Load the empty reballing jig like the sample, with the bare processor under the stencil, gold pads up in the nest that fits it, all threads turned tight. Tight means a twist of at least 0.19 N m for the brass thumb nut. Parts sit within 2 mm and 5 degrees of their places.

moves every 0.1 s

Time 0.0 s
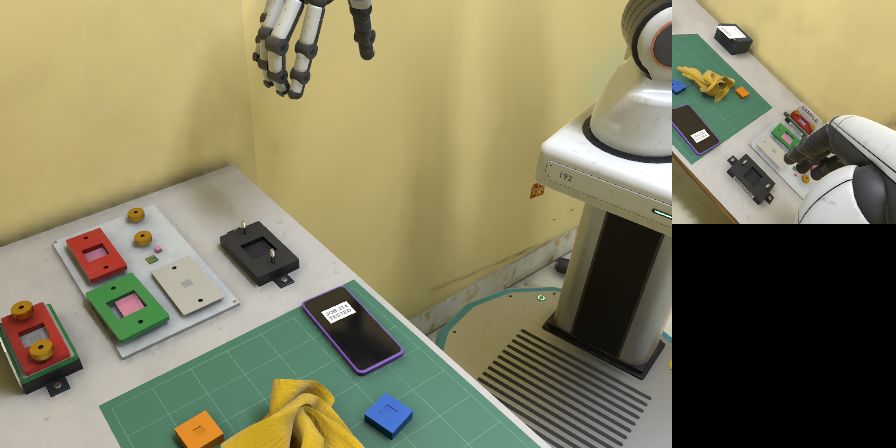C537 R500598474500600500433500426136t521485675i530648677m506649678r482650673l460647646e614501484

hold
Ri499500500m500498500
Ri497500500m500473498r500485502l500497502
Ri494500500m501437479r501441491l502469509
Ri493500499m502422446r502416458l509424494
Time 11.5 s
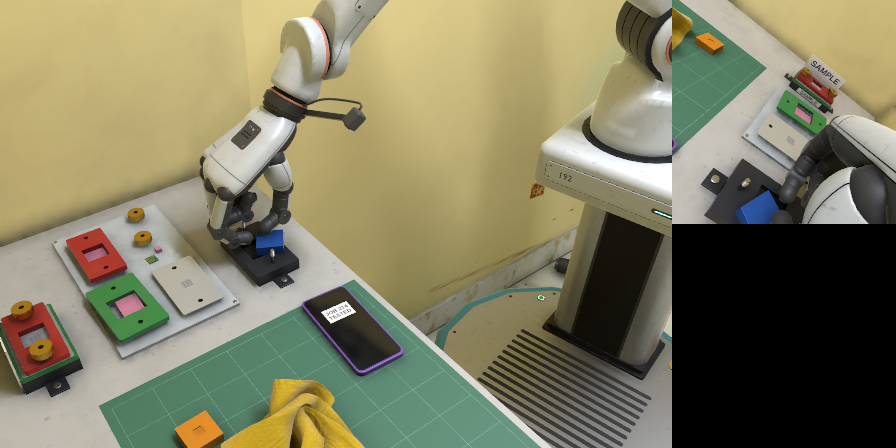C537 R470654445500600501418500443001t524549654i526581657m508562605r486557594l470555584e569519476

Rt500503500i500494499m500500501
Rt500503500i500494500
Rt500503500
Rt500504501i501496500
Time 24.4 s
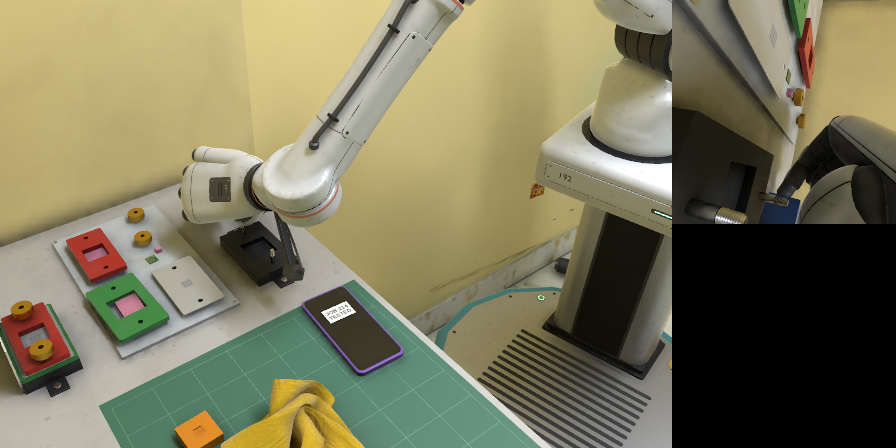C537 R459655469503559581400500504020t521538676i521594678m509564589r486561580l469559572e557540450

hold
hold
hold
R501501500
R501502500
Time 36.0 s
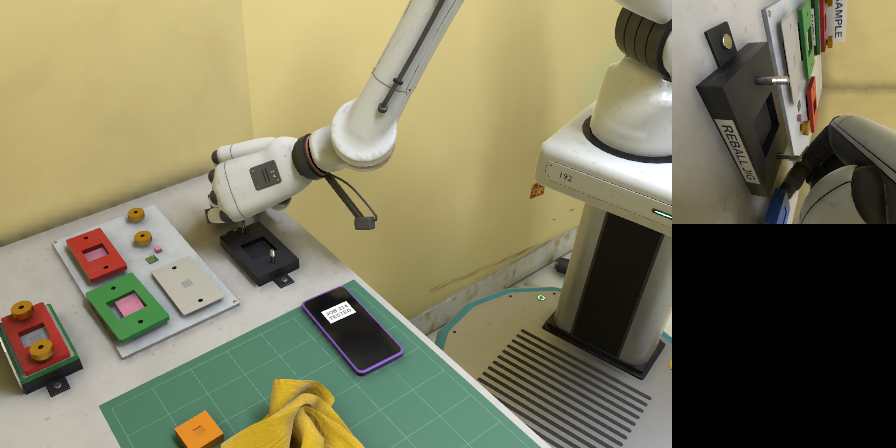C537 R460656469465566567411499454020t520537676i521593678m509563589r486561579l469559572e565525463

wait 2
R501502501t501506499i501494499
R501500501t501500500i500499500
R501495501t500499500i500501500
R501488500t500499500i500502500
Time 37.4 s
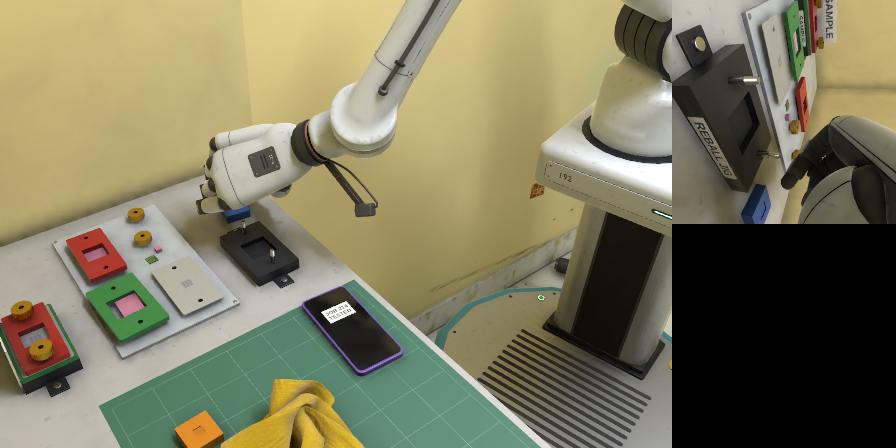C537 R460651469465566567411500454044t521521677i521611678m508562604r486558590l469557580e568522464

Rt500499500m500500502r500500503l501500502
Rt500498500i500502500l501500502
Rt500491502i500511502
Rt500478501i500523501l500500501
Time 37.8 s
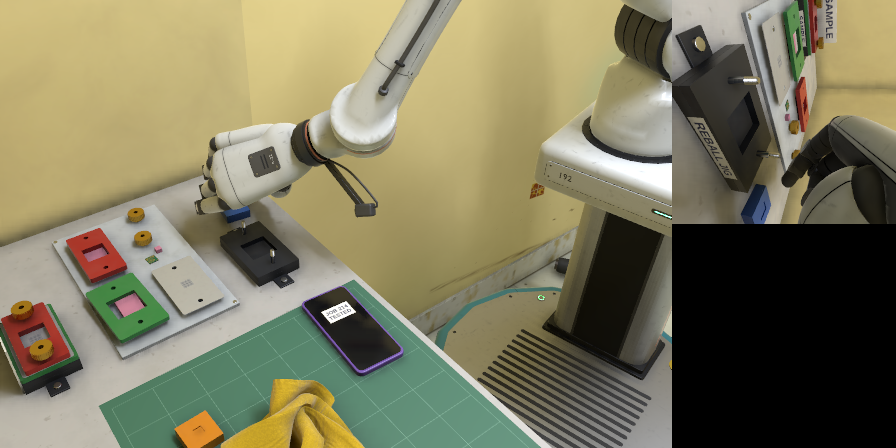C537 R460651469465566567411500454054t521516678i521619679m509562605r486557593l469556582e568522464

Rt501474500i501531498r500500501l500499501
Rt500473497i501521498l501499502
Ri501514497r500500501
hold
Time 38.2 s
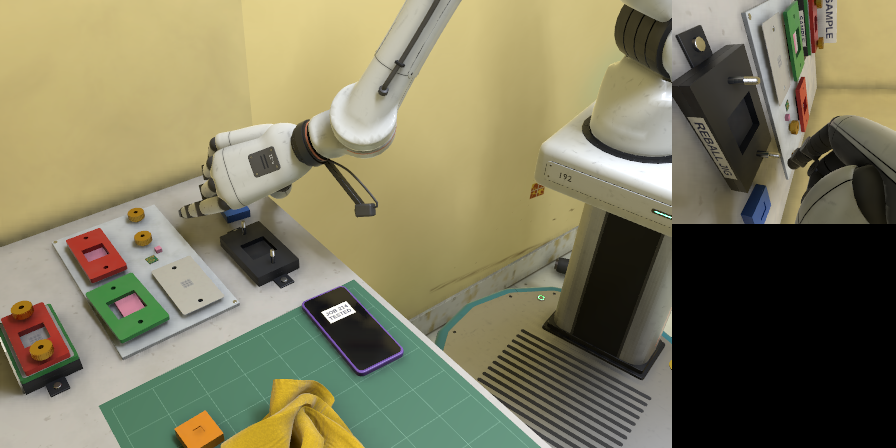C537 R460651469465566567411500454098t521485675i522646677m509562605r486557594l470555584e568522464

Ri500503499
hold
hold
R500498501499500499500t500505501i499488502
R500497501498500497500t500511501i499482502
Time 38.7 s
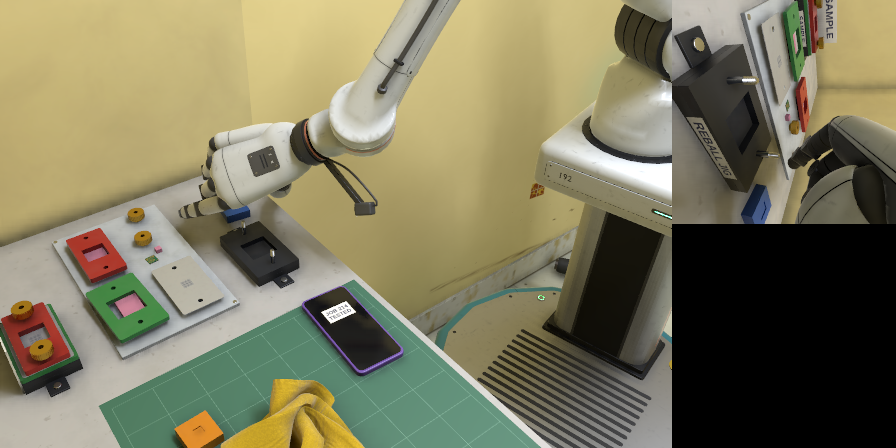C537 R460651469466567566411501454093t521487676i521641678m509562605r486557594l470555584e568522464

R500497501497501497500t500513501i500484501
R500497501496502497500t500513500i500489500
R500497502495502495500t500512500i500489500
R499496502494502494500t500513500i500488500
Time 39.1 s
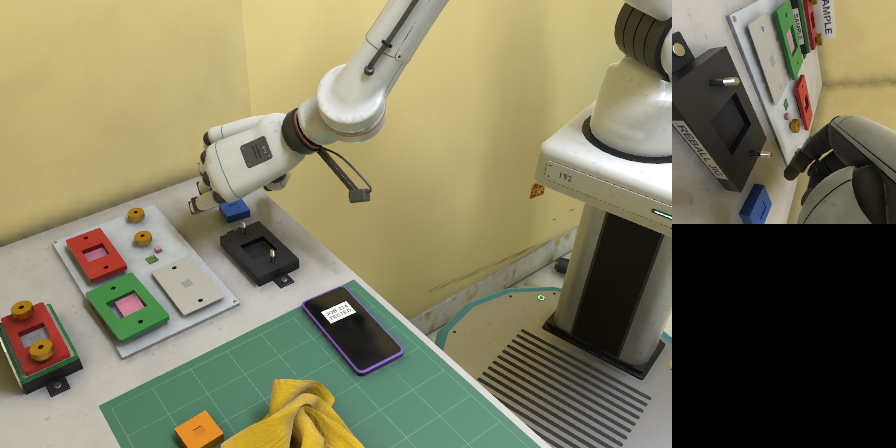C537 R460650470472573563410504456067t521504677i521623678m509562605r486557594l470555584e570520466

R499496502494502494500t500513500i500488500
R499495501493502494500t500512500i500488494
R499495501493502494500t500510499i500488486
R499495501493502494500t500509494i502488479
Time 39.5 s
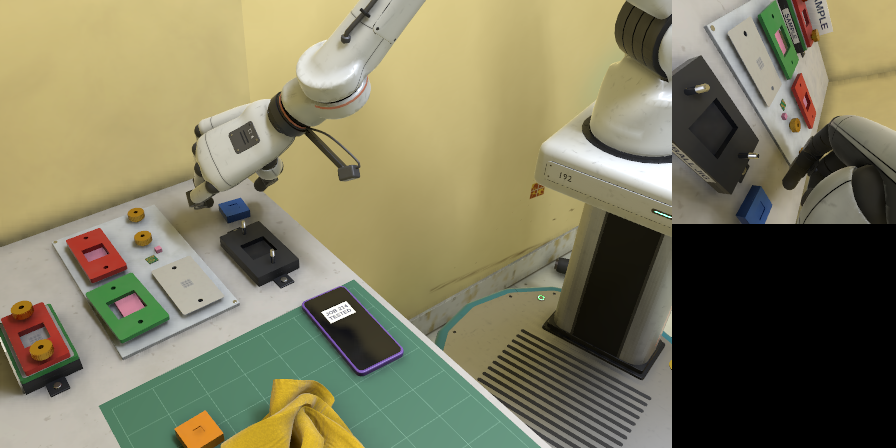C537 R460649470481581556410508458044t521519676i521606668m509562605r486557594l470555584e571519469

R499496502493502493500t500510487i500497491
R499496502493502493500t501509485i502497492
R499497502493502494500t500504491
R499497503493502494500t501505490i501497496
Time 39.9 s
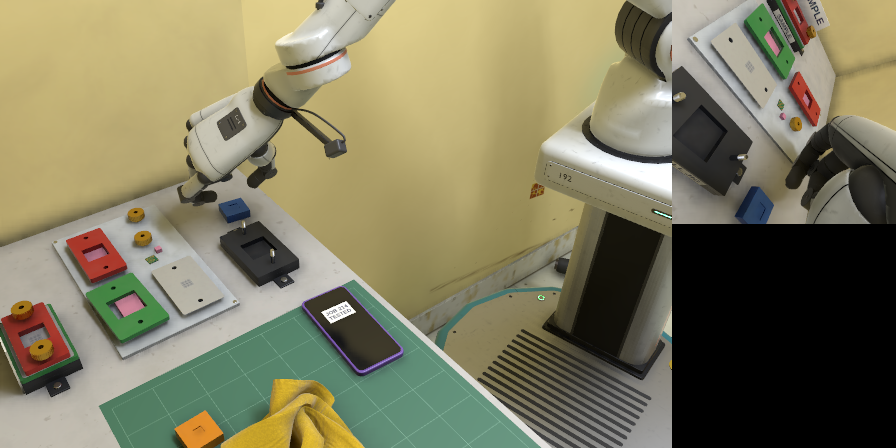C537 R459649470491587548410512459032t522529661i524601657m509562605r486557594l470555584e570519471

R499498502492502495500t500503497i500499501r500500499
R500498502492501496500t500500499i499500500r499500500
R501499502492500497500t500500501i500499499r499500500
R500498503491500498500t500502501i500496498m500500498r500500499l500500499
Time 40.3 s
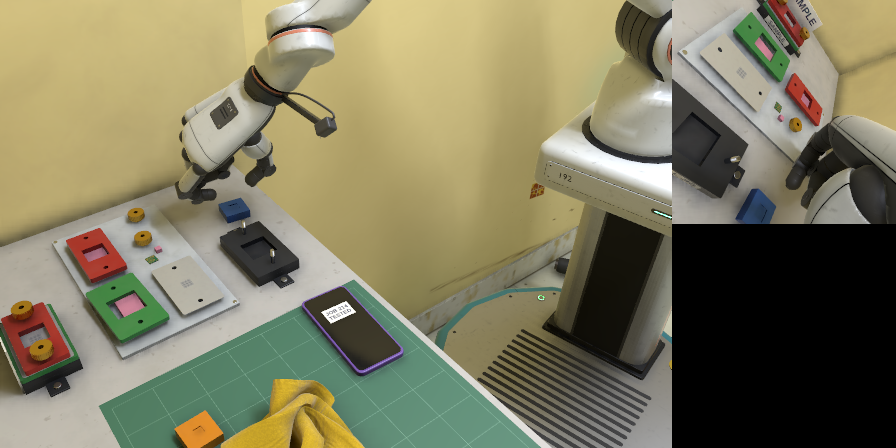C537 R459649470496593537410513458029t522530659i523600656m509562605r485557594l470555584e569519474

R501499503491500499500t500501498i500501500m500500501r501500500l500500501
R501499503492500499500t501501496i500501500m500500501
R501500503492500499500
R501500503491499499500
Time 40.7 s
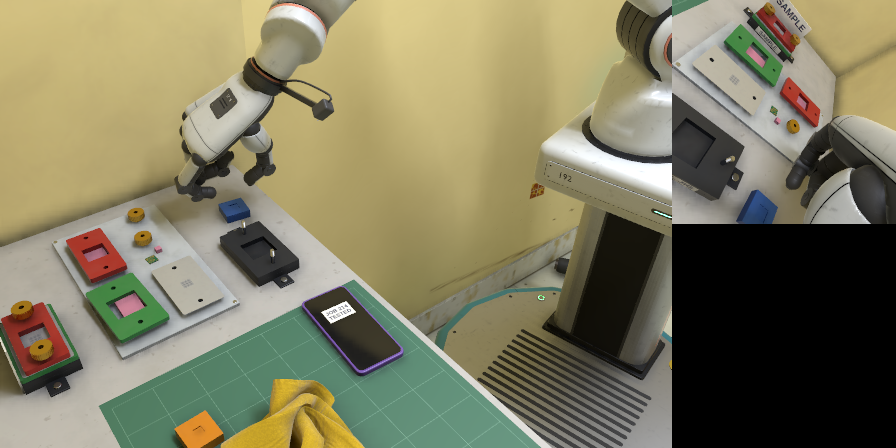C537 R459649471497597526410509457028t523532655i523600656m509562606r486557594l470555585e569519478

R501500503491499499500
R501500503491500499500
R501500502491500498500
R500500502491499499500
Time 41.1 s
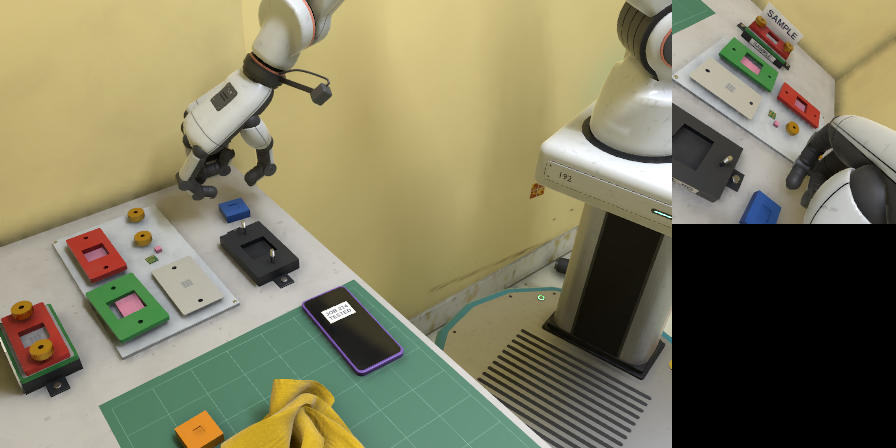C537 R459650471499599513411505455028t523532655i523600656m509562606r486557594l470555585e568520482

R500499502491499499500
R500499502493500499500
R500499501495500500500
R501500501496500500500
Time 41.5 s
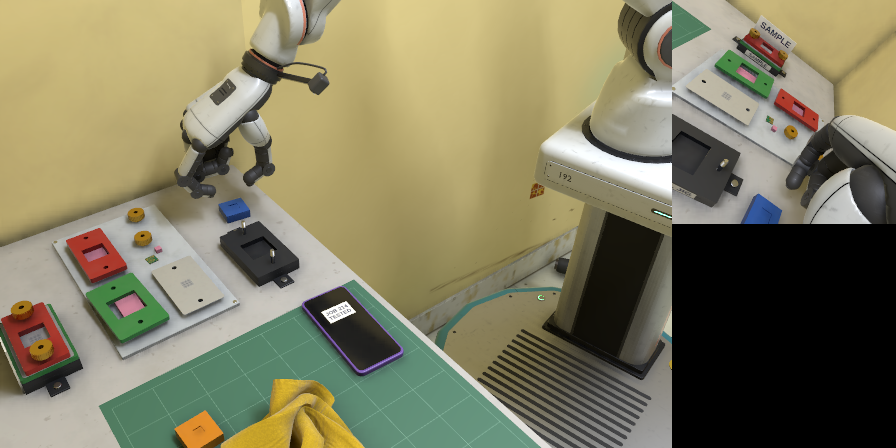C537 R459650471499600504411501454028t523532655i523600656m509562606r486557594l470555585e567521484

R501500501496500499500
R501500501497500500500
hold
hold
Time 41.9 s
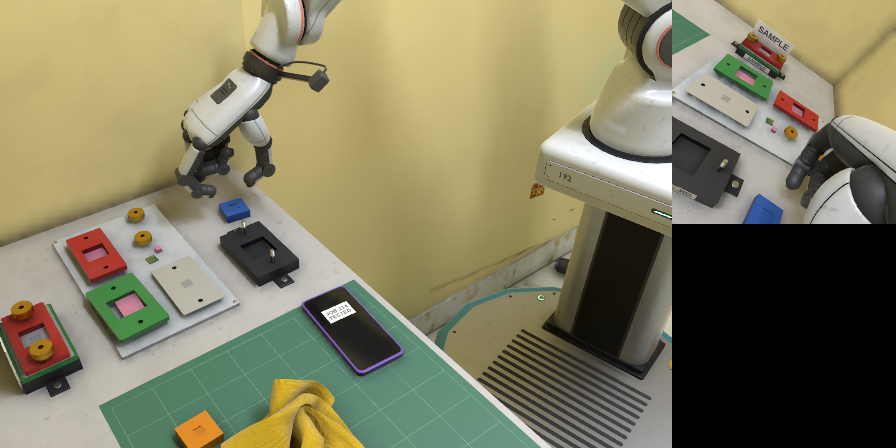C537 R459650471500600500411500454028t523532655i523600656m509562606r486557594l470555585e566521486

hold
R501500500
R502506500
R503514499
R503518499499501501500
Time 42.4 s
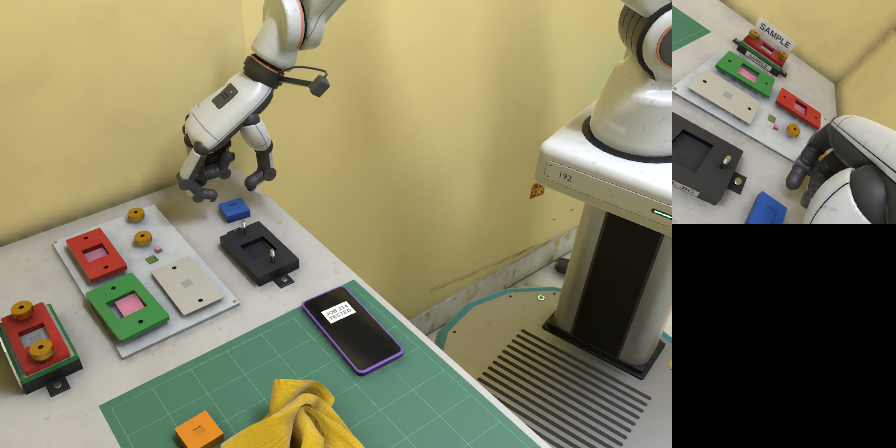C537 R459653471500600500411500454028t523532655i523600656m509562606r486557594l470555585e565522486

R502518499
R502515500
R501511500
R501508500
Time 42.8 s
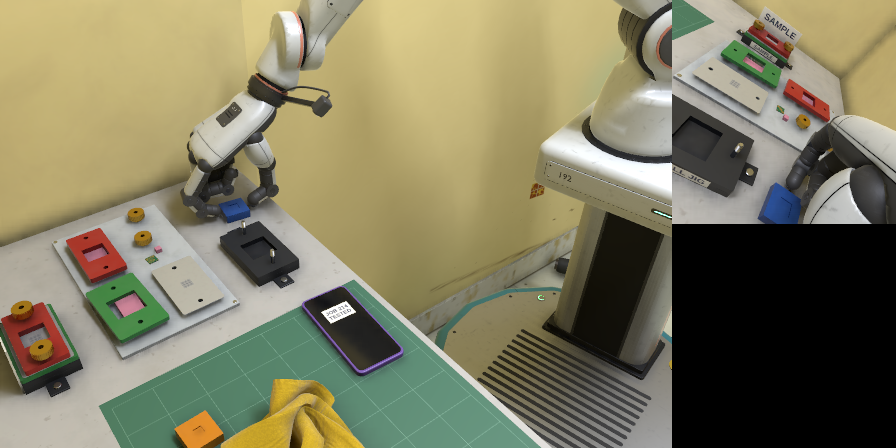C537 R459660471499600500411499454028t523532655i523600656m509562606r486557594l470555585e562525486

R501505500
R501502500
Ri500501501
hold
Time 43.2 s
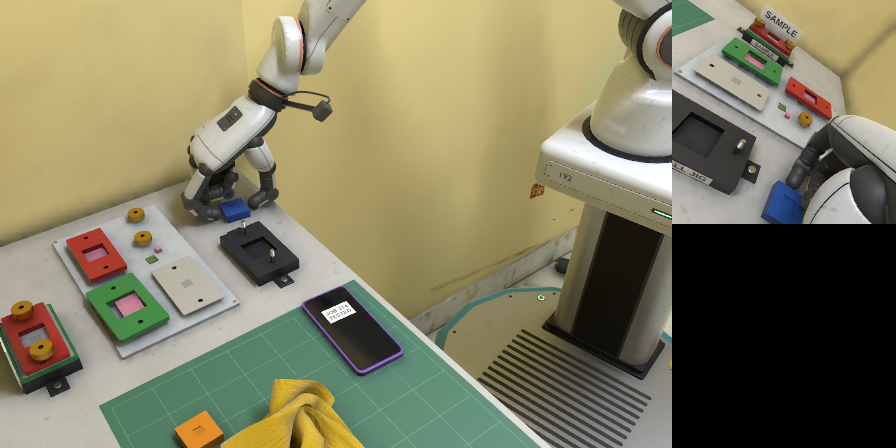C537 R459661471499600499411498455028t523532654i524600656m509562606r486557594l470555585e561526486

hold
R501499500i499501501
R501497500t500501500
Rt501508500i500496501
hold
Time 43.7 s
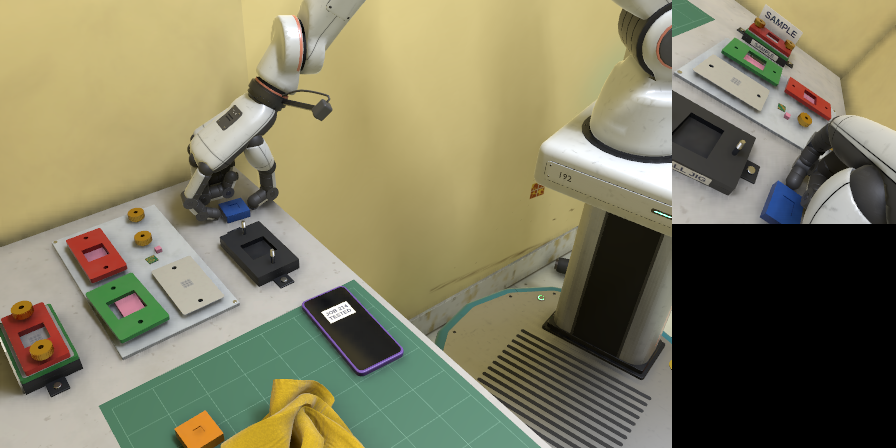C537 R459661471499600499411499455026t524534655i523600657m509562606r486557594l470555585e561526486

Ri501495500
Rt500499500i501494500
Ri500497499m500500499l500500499
Rt500502499i501496498m500500496r500500496l501500496
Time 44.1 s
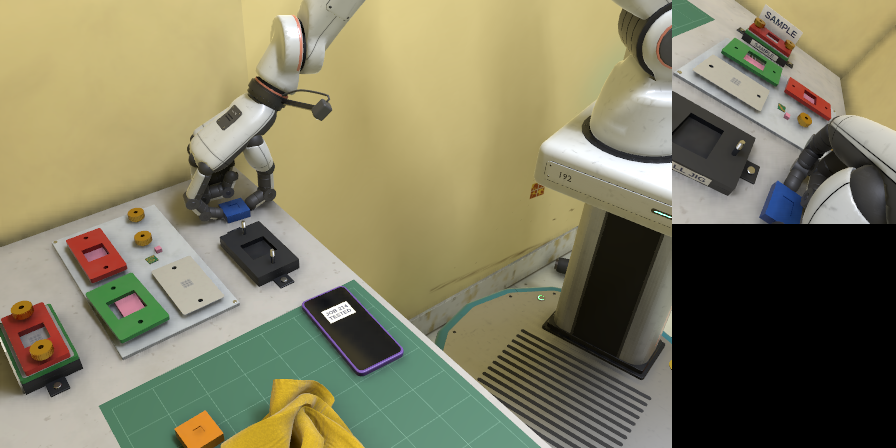C537 R459661471499600500411499455021t524536655i524595657m509562606r486557594l470555585e561526486

R502493500t500504498m500499495
R501482500t500506498i500496498m500500495r500500496l501501496
R501471499i500496499m500500495r499500496l501501496
R502466496m500500495r499500496
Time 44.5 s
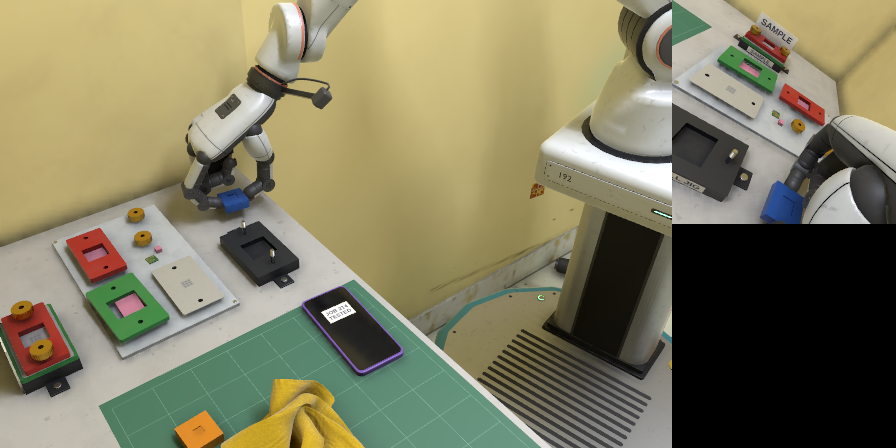C537 R459654471499600500411498455019t524538654i524595656m509562599r486557589l470556580e565523486

R507470486500498500500m500500496r500501496l501501497
R514481471500495500500m501500496r500501496l500501497
R520493458500493500500t501504499m501500496r500501496l500501497
R522498452500493500500m500500496r500501496l500501497
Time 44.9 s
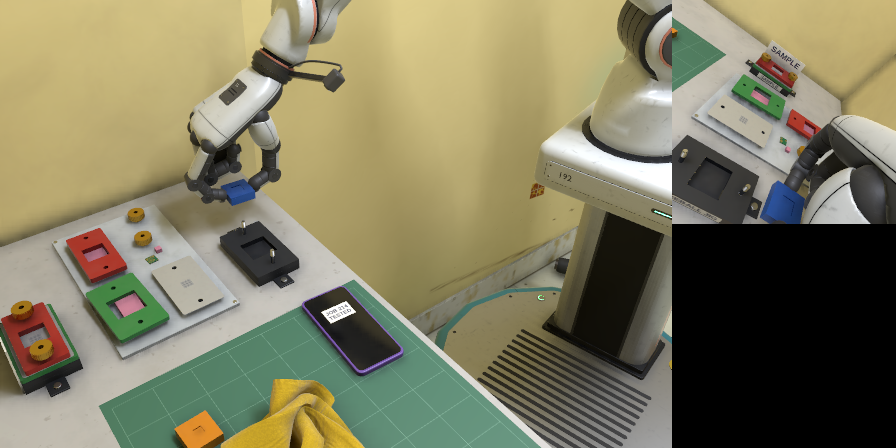C537 R464646460498600499414498449019t524538654i524595657m509562594r486558584l470558576e571517482

R520502456500494500500m500501496l500501497
R516508465499495499500r499502497
R511515477499496499500
R506520491m500502499r499502499l500501499
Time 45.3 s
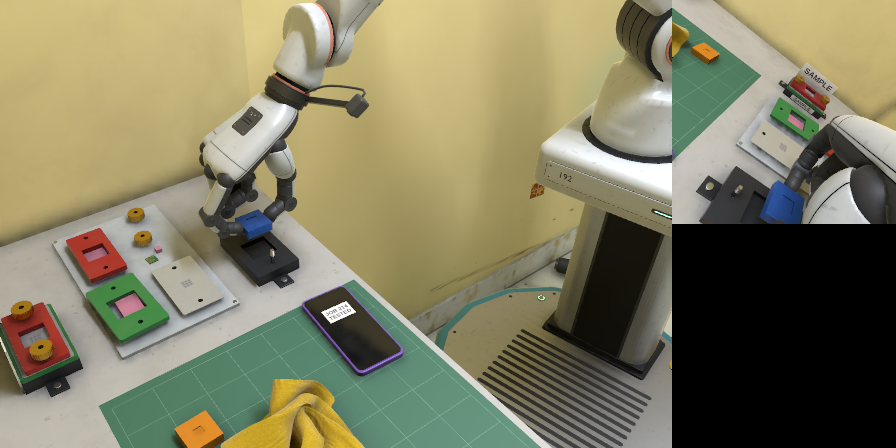C537 R471650444499600500418499443020t524538654i524595657m509563590r486559580l469559573e572517476

R502516499
R501507501
hold
hold
